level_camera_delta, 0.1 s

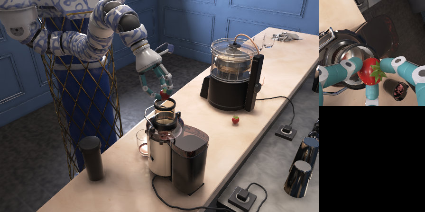R 5 463 801, 45 82 -36, -22 -29 -93, 27, tips 0 -22 147, 17 10 147, -19 11 147. Camera 802, -1 54 84, 100 2 0

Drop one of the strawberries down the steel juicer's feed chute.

R500500500500500500485t500502499i498499499m502498499
